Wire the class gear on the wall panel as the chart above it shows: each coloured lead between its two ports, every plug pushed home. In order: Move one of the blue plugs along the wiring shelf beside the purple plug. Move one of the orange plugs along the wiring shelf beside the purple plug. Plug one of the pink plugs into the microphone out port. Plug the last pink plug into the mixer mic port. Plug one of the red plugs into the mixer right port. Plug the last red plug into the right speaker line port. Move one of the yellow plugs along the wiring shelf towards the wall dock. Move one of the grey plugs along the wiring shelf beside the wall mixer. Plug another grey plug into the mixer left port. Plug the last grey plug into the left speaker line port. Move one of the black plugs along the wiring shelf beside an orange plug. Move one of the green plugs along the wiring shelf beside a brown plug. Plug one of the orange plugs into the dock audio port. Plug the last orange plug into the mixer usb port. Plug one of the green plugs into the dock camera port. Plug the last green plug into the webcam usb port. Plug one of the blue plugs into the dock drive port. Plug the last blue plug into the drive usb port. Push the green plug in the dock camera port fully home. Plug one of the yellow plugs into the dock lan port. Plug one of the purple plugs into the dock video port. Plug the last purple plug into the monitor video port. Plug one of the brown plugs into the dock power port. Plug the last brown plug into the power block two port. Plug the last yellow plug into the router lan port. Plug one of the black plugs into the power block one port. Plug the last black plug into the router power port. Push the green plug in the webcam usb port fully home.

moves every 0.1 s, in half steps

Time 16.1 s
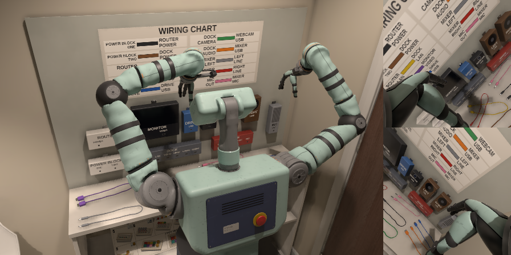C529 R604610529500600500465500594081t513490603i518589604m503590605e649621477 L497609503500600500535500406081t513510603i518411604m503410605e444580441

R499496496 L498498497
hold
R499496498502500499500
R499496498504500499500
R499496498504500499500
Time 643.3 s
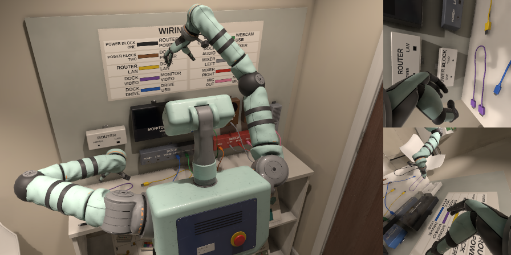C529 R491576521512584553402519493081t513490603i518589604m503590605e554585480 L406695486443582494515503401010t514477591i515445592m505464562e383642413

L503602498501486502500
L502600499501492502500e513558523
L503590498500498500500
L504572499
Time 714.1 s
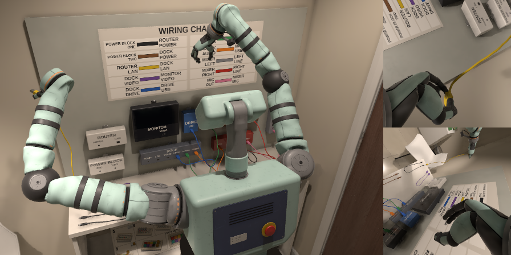C529 R514576529512584553402519494031t513517605i517561605m504561605e578585489 L370594475410541515483500401004t515473591i515450593m506462553e406622392

hold
hold
hold
hold
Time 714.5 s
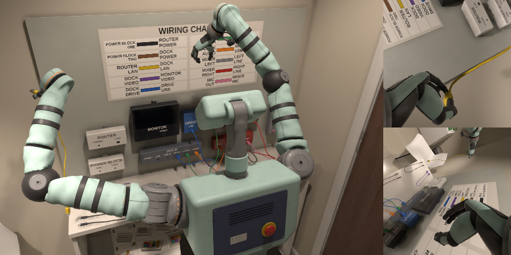C529 R514576529512584553402519494031t513517605i517561605m504561605e578585489 L370594475410541515483500401004t515473591i515450593m506462553e406622392

hold
hold
hold
hold
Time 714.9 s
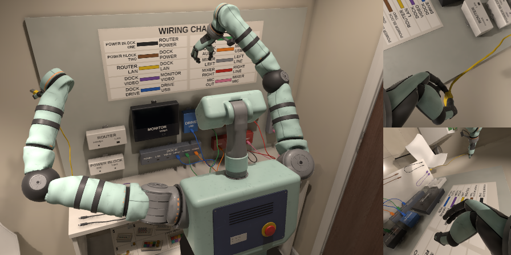C529 R514576529512584553402519494031t513517605i517561605m504561605e578585489 L370594475410541515483500401004t515473591i515450593m506462553e406622392

hold
hold
hold
hold
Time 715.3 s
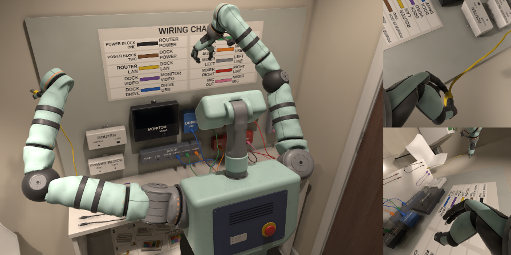C529 R514576529512584553402519494031t513517605i517561605m504561605e578585489 L370594475410541515483500401004t515473591i515450593m506462553e406622392

hold
hold
hold
hold
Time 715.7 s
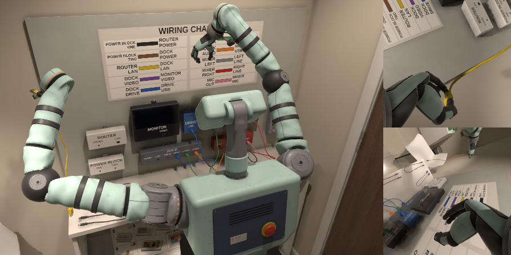C529 R514576529512584553402519494031t513517605i517561605m504561605e578585489 L370594475410541515483500401004t515473591i515450593m506462553e406622392

hold
hold
hold
hold
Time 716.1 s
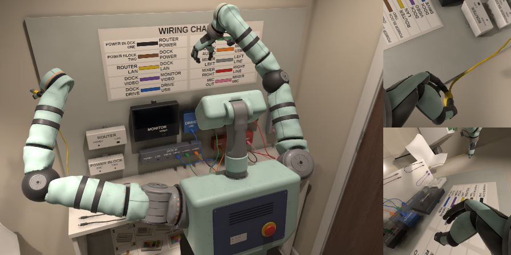C529 R514576529512584553402519494031t513517605i517561605m504561605e578585489 L370594475410541515483500401004t515473591i515450593m506462553e406622392

hold
hold
hold
hold
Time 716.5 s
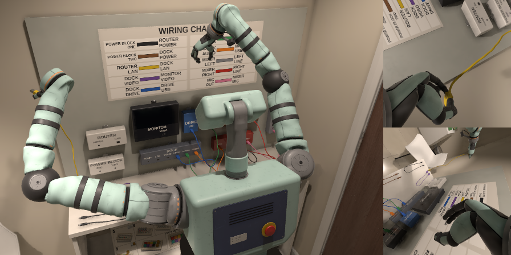C529 R514576529512584553402519494031t513517605i517561605m504561605e578585489 L370594475410541515483500401004t515473591i515450593m506462553e406622392

hold
L500502500
L497508499
L496510498
